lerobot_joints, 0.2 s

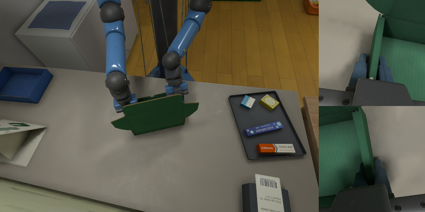R joints -14 25 61 0 -78 -5, 598 -87 31, 13 4 -99, 32 -95 0, 13. L joints -21 1 85 -28 -59 48, 548 133 30, 59 20 -78, 32 -95 0, 21. Torso joints 757. Base. Camera 911 144 719, -47 -14 -87, -11 99 -9
{"right_j1.pos": -13.7, "right_j2.pos": 25.4, "right_j3.pos": 60.9, "right_j4.pos": 0.4, "right_j5.pos": -78.4, "right_j6.pos": -4.9, "right_grip.pos": 14, "left_j1.pos": -20.7, "left_j2.pos": 1.5, "left_j3.pos": 85.3, "left_j4.pos": -27.6, "left_j5.pos": -58.8, "left_j6.pos": 47.9, "left_grip.pos": 22, "t1.pos": 756.5, "forward.pos": 0.0, "left.pos": 0.0, "turn_left.pos": 0.0}

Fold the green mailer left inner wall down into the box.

{"right_j1.pos": -13.7, "right_j2.pos": 25.4, "right_j3.pos": 60.2, "right_j4.pos": 0.6, "right_j5.pos": -77.8, "right_j6.pos": -5.4, "right_grip.pos": 10, "left_j1.pos": -19.1, "left_j2.pos": 3.7, "left_j3.pos": 86.0, "left_j4.pos": -20.9, "left_j5.pos": -66.0, "left_j6.pos": 42.6, "left_grip.pos": 31, "t1.pos": 756.6, "forward.pos": 0.0, "left.pos": 0.0, "turn_left.pos": 0.0}
